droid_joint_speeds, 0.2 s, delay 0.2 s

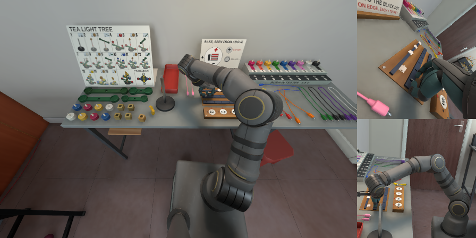R joints 16 34 55 84 -59 101 128, 487 60 16, 0 -4 -100, 5 -100 4, 3, tips 15 28 90, 15 52 92, 5 36 62. Torso joints 240. Base. Camera 11 165 479, 56 5 -83, 9 -100 0

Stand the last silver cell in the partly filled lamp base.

[0.01, 0.00, 0.00, 0.01, 0.00, -0.01, 0.00, 0.96, 0.000, 0.000, 0.000, 0.000, 0.000, 0.000, 0.000, 0.000, 0.000, 0.000, 0.000, 0.000, 0.00]
